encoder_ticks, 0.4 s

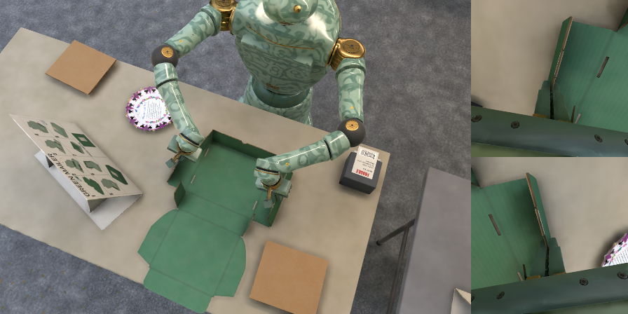R joints 119 19 -113 72 128 -106 84, 643 -188 794, 0 -29 -96, 0 -96 29, 2. L joints 113 23 -101 73 124 -116 89, 642 202 798, 0 29 -96, 1 -96 -29, 2. Torso joints 143. Base. Camera 1118 223 2140, -38 -15 -91, -40 92 1
3407,2267,760,2869,3507,844,3002,2,3337,2315,895,2884,3462,728,3057,2,143,0,0,2048

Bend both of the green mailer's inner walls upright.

3444,2204,731,2840,3562,769,3051,1,3378,2256,856,2860,3519,666,3111,0,142,0,0,2048
